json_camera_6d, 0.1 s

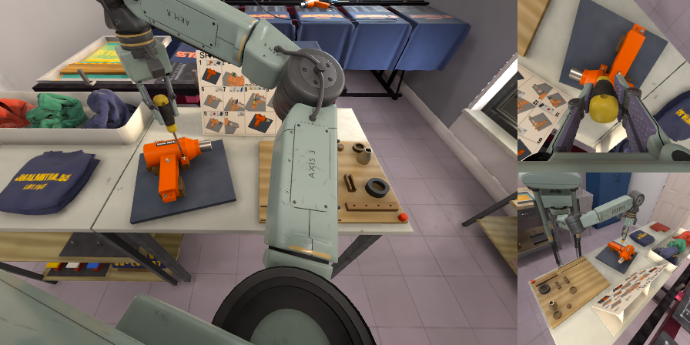R -234 -153 509, 1 66 75, -79 47 -40, 30. Base. Head 20 50. Camera 536, 0 -64 -77
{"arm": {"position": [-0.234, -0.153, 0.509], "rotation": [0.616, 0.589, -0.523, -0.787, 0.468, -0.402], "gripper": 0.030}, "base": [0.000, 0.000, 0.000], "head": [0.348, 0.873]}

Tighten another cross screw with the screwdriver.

{"arm": {"position": [-0.234, -0.150, 0.512], "rotation": [0.616, 0.590, -0.523, -0.788, 0.467, -0.402], "gripper": 0.022}, "base": [0.000, 0.000, 0.000], "head": [0.349, 0.873]}
